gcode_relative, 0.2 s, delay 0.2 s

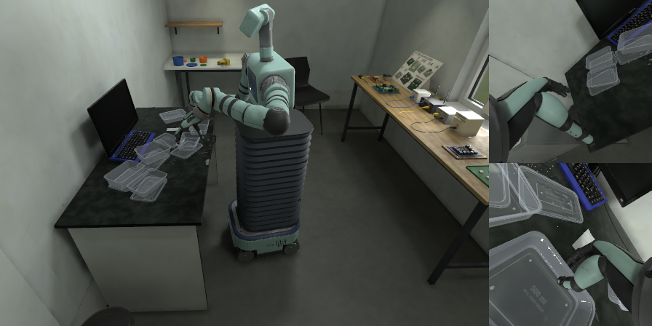R 418 -366 25, -22 -2 -98, 97 -6 -22, 22, tips 13 22 104, 18 56 106, 4 57 105. L 420 301 303, 0 0 -100, -100 0 0, 81, tips 13 10 103, 18 -89 104, 3 -90 105. Base. Camera 400 1318 881, -16 -80 -57, -98 20 0

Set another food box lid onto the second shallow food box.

T1 G91 G1 X5.6 Y0.3 Z22.0 A0.0 B0.0 C0.0 S21.3
